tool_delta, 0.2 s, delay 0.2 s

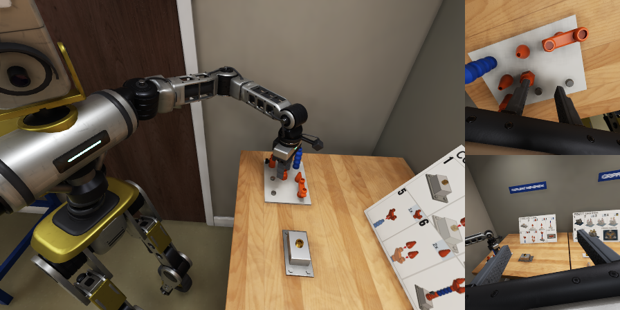R -325 117 64, 99 10 12, 13 -9 -99, 110. L 166 554 588, 0 100 1, -58 0 -81, 42. Base. Camera 624, -1 64 77, 100 1 0

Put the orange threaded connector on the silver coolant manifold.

R500500500 L499496499500500481500 B500500500
